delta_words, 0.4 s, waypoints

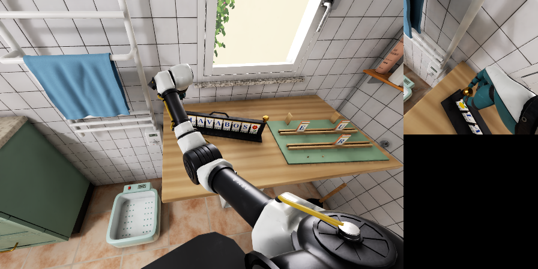R -113 445 619, 0 100 0, -33 0 94, 12, tips 15 28 125, 15 65 126, 7 45 69, -10 42 61, -22 41 56. Base. Camera 570, 2 72 70, 100 -2 0

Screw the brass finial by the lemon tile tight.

R left 1 open 3t488499499i513501499m500500499l501500499 B500500500
